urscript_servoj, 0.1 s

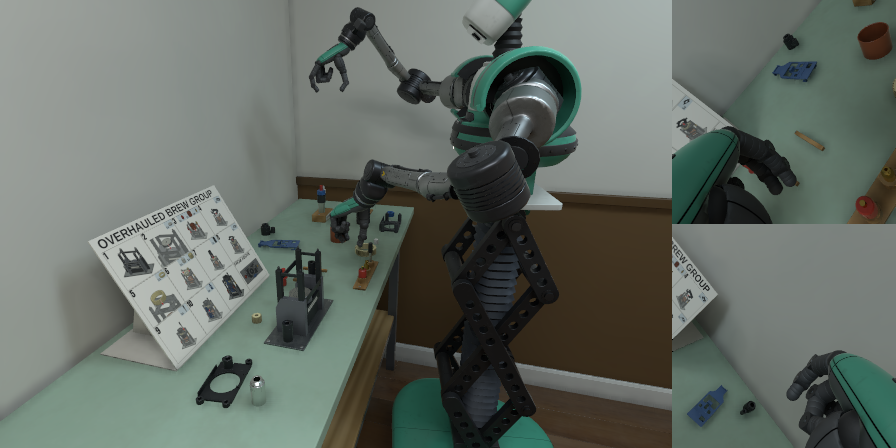R joints 87 58 -49 110 77 -98 36, 457 -220 506, -1 0 -100, 98 18 -1, 41, tips 15 8 117, 15 85 118, 6 43 74, -10 40 66, -21 39 59. L joints 48 64 -76 130 39 -50 41, 361 107 150, -2 -5 -100, -82 57 -1, 35, tips 15 -22 124, 23 -71 125, 6 -72 125, -10 -40 66, -22 -39 59. Torso joints 412. Base. Camera 278 1077 551, 12 -93 -35, -99 -12 -2
servoj([1.5104, 1.0068, -0.8581, 1.9280, 1.3505, -1.7025, 0.6353]) # right
rq_move(146) # right
set_thumb([0.015, 0.008, 0.117]) # right
set_index([0.015, 0.085, 0.118]) # right
set_middle([0.006, 0.043, 0.074]) # right
set_ring([-0.010, 0.040, 0.066]) # right
set_little([-0.021, 0.039, 0.059]) # right
servoj([0.8300, 1.1221, -1.3241, 2.2682, 0.6836, -0.8678, 0.7097]) # left
rq_move(163) # left
set_thumb([0.015, -0.022, 0.124]) # left
set_index([0.023, -0.071, 0.125]) # left
set_middle([0.006, -0.072, 0.125]) # left
set_ring([-0.010, -0.040, 0.066]) # left
set_little([-0.022, -0.039, 0.059]) # left
set_torso([0.412])
set_base([0.000, 0.000, 0.0000])

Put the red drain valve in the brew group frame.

set_thumb([0.014, 0.009, 0.116]) # right
set_little([-0.021, 0.040, 0.059]) # right
servoj([0.6998, 1.0417, -1.3327, 2.2255, 0.5082, -0.8412, 0.9232]) # left
rq_move(181) # left
set_thumb([0.015, -0.029, 0.122]) # left
set_index([0.023, -0.067, 0.124]) # left
set_middle([0.006, -0.069, 0.124]) # left
set_ring([-0.010, -0.040, 0.065]) # left
set_little([-0.021, -0.039, 0.059]) # left
